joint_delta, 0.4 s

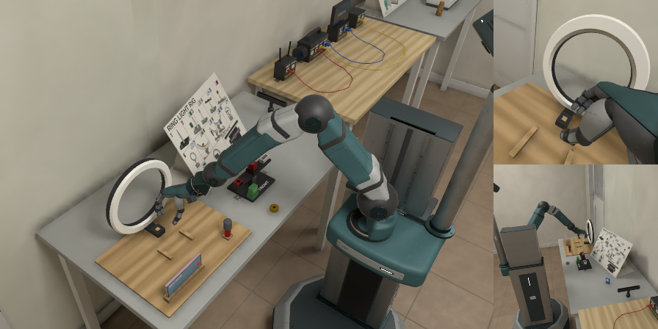R joints 62 33 107 -5 31, 375 -538 91, 37 -4 -93, 5 -100 6, 44, tips 15 18 124, 21 76 125, 4 76 125. Torso joints 519. Base. Camera 1026 213 1148, -62 -43 -65, -59 80 3

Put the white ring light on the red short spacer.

R504608306582512499t500500500i500500500m500500500 B500500500
